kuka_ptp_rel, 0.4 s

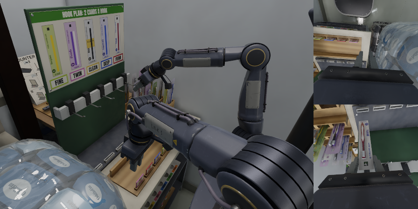R joints -35 19 -24 88 -26 41 22, 590 -173 286, 63 0 -77, -1 100 -1, 42. L joints -45 2 -23 110 -21 72 28, 360 170 222, 9 0 -100, -1 100 0, 17. Torso joints 387. Base. Camera 124 518 721, 39 -75 -54, -86 -50 8

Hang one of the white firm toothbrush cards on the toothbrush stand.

R: PTP_REL {A1 1.76, A2 1.40, A3 0.74, A4 -1.85, A5 1.80, A6 0.13, A7 -1.69}
R: GRIP(34.9)
L: PTP_REL {A1 0.02, A2 0.06, A3 -0.02, A4 -0.04, A5 0.03, A6 -0.01, A7 -0.04}
